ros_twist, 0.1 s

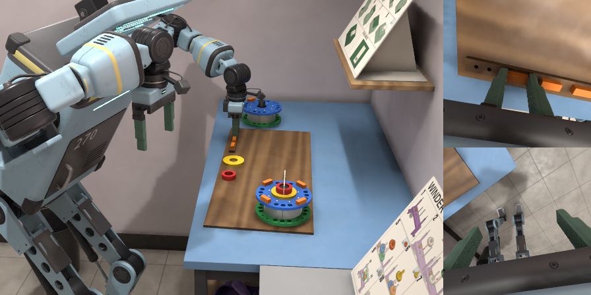R 410 -175 313, 0 0 -100, 0 -100 0, 110. L 311 523 33, -2 1 -100, 30 -95 -1, 29. Base. Camera 1046 -1215 841, -38 83 -42, 91 41 0

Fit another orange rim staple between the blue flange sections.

right_twist: {linear: {x: 0.000, y: 0.000, z: 0.000}, angular: {x: 0.00, y: 0.00, z: 0.00}}
right_gripper: {position: 0.110}
left_twist: {linear: {x: -0.001, y: 0.000, z: 0.032}, angular: {x: 0.00, y: 0.00, z: 0.00}}
left_gripper: {position: 0.021}
cmd_vel: {linear: {x: 0.000, y: 0.000}, angular: {z: 0.00}}
